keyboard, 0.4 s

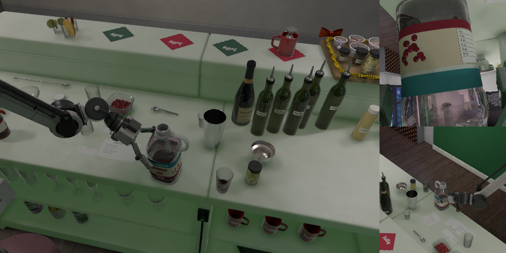R -95 735 628, 80 56 -21, 26 0 97, 126. Base. Camera 853, 1 70 71, 100 -1 0

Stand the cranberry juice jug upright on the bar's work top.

> a34 r6 w9
